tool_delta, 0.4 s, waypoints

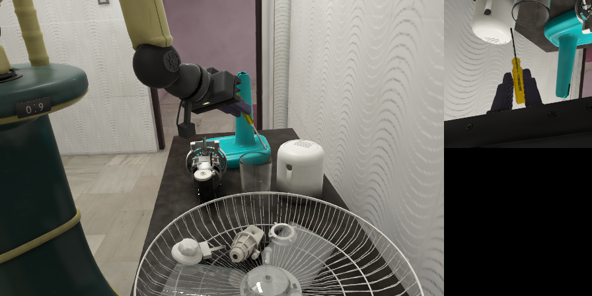R 29 201 643, 62 55 57, -78 34 52, 16. Camera 1181, -2 41 91, 100 6 0

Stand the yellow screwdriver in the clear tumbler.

R498502510492497543484
